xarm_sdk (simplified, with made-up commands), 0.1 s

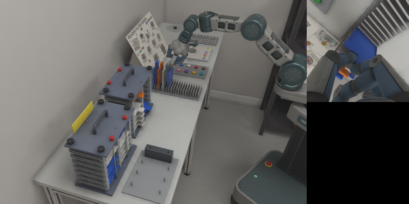R 371 -690 164, 18 -30 -94, 86 51 0, 22, tips 0 -18 159, -8 0 143, 0 24 157, 23 0 99. Base. Camera 1333 257 951, -52 -59 -62, -75 66 1
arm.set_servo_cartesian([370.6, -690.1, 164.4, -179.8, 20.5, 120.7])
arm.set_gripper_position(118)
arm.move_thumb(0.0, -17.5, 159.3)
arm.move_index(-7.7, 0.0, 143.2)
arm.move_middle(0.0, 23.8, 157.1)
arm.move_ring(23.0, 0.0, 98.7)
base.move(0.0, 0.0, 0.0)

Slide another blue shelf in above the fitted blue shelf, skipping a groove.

arm.set_servo_cartesian([371.5, -689.7, 165.2, -179.9, 20.4, 120.7])
arm.set_gripper_position(40)
arm.move_thumb(0.0, -3.4, 152.7)
arm.move_index(4.6, 0.0, 152.0)
arm.move_middle(0.0, 3.3, 147.0)
arm.move_ring(23.2, 0.0, 98.3)
